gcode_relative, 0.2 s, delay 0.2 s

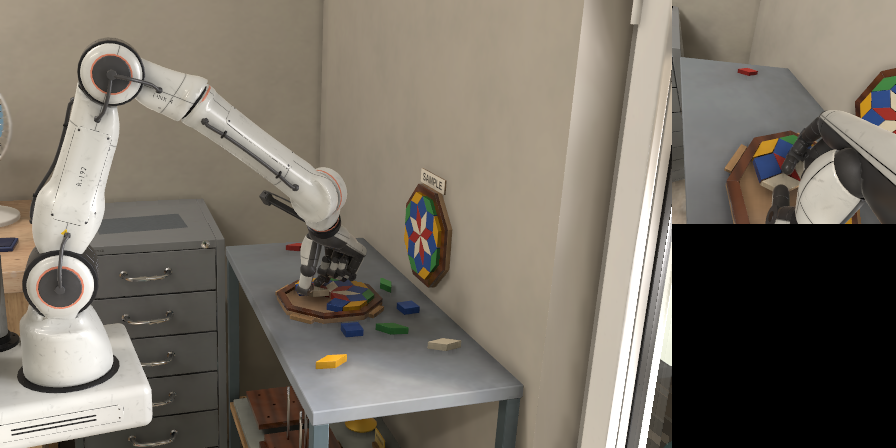R 558 81 25, -15 17 -97, 79 61 -1, 8, tips 25 45 155, 25 85 157, 9 64 89, -14 60 80, -31 59 73. Base. Camera -21 -1311 618, 39 87 -28, 92 -40 3

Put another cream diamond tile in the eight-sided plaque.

G91 G1 X1.3 Y1.4 Z0.8 A0.0 B0.0 C0.0 S5.2
M100 (thumb) -0.6 -4.6 2.1
M100 (index) -1.0 4.9 2.8
